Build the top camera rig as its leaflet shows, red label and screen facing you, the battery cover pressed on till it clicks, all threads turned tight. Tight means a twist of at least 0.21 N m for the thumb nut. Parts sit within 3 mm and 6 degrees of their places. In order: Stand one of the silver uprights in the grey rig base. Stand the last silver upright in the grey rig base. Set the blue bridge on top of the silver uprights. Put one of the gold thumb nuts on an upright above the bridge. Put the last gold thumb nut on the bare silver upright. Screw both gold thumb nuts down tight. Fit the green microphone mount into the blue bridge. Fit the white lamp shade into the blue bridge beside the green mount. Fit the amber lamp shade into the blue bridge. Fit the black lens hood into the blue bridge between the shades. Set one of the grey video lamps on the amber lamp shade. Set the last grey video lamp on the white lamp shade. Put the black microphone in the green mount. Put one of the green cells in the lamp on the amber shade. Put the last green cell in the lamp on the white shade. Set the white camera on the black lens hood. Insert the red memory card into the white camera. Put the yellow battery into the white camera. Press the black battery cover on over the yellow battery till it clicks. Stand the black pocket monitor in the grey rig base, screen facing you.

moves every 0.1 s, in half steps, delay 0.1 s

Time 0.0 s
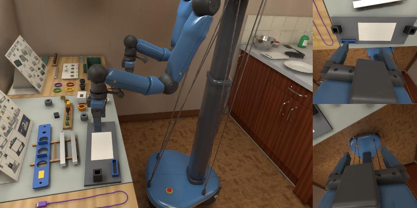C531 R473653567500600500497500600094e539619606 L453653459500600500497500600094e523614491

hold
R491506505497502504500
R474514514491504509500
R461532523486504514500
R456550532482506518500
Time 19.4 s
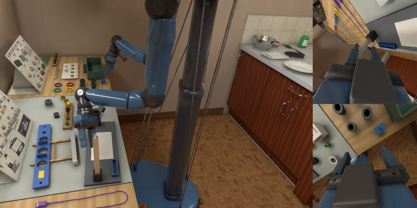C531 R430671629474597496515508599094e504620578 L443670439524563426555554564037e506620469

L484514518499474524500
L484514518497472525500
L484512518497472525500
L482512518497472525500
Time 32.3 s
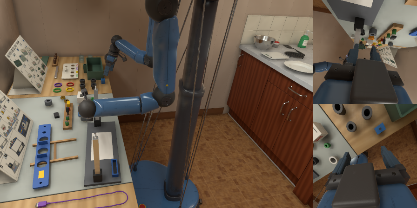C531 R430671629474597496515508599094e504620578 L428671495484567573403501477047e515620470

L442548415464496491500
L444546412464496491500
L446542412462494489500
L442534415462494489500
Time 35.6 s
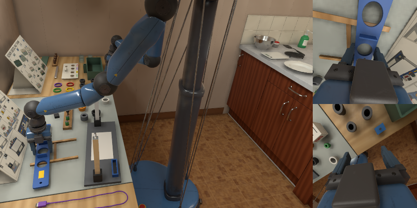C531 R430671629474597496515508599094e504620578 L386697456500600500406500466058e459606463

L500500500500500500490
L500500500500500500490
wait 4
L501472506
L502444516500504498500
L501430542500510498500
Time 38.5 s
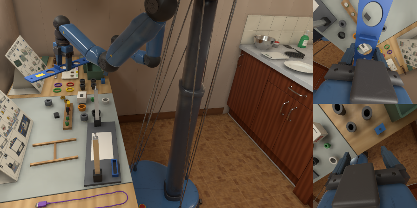C531 R430671629474597496515508599094e504620578 L388628546491600504415491553058e456597502

hold
hold
hold
hold
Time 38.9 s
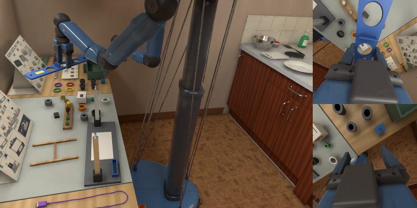C531 R430671629474597496515508599094e504620578 L388627546491600504416490553058e456596503

B499499505
B496497513
B494496522
B492495531
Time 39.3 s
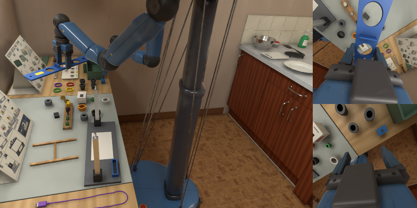C531 R428671628475597496512508599094e504620578 L388628544491600504414490551058e457596502

B489493541
B487491549
B485489556
L502496502 B484488562
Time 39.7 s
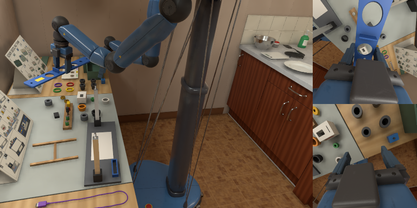C531 R419671615476597492496508600094e501620578 L393627526491600503407490537058e467596495

B483487567
B482487572
B480486576
B480485579
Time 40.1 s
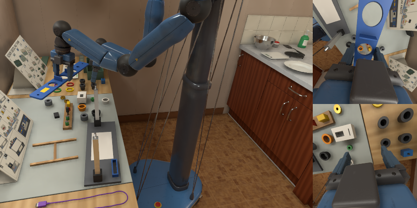C531 R409671596478597487475508596094e498620578 L403627503490600501402490516058e482596489

B480484580
B480485580
B479485580
B480485578
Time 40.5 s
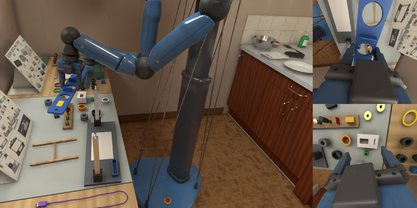C531 R403671572482597482452508587094e494620576 L420627481490600498401490491058e501596487

B481486574
B482487570
L500498500500502500500 B483488565
B485489559
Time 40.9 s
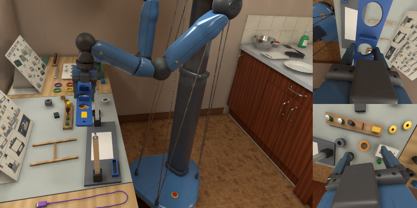C531 R403671551486597478434508575094e490620574 L439627465491600496405490470058e517596488

B487490552
B489492545
B491494536
B493495527
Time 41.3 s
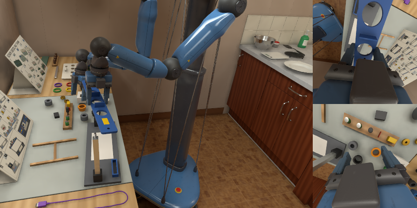C531 R405671537489597476424508565094e489620572 L453627457492600495410490458058e527596491

B495496518
L500496500 B497499509
hold
hold
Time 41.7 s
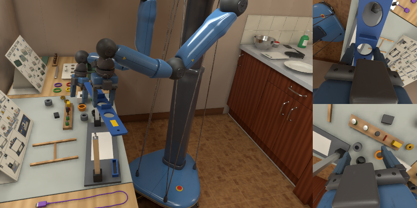C531 R406671534490597476422508562094e488620572 L457627456492600495411490455058e529596492

hold
L479500523504510497500
L460502546505522493500
L456502552503526494500
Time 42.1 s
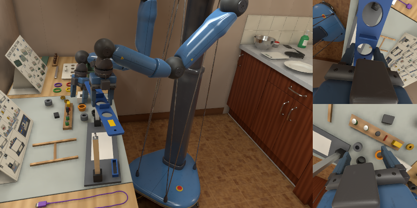C531 R407671534490597476422508562094e488620572 L454628459493600497409493459058e528595492

L464506549501524496500
L476514533501520494500
L486520516501516494500
L495522507501510496500
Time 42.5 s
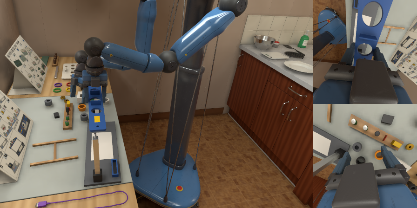C531 R406671534490597476422508562094e488620572 L446632468499600499403499477058e520590495

L498520502502504498500
hold
L500500500
hold
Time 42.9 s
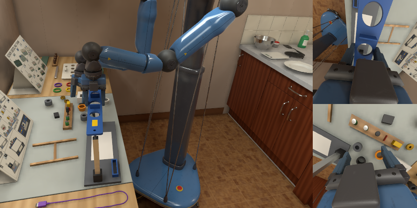C531 R406671534490597476422508562094e488620572 L446635468500600500402500479058e520589495

hold
hold
hold
hold
hold
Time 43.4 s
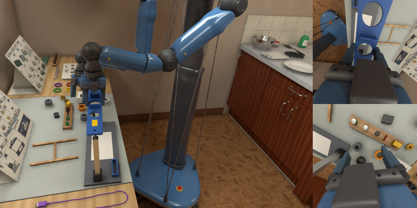C531 R406671534490597476422508562094e488620572 L446635468500600500402500479058e520589495

hold
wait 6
L502494502
hold
hold
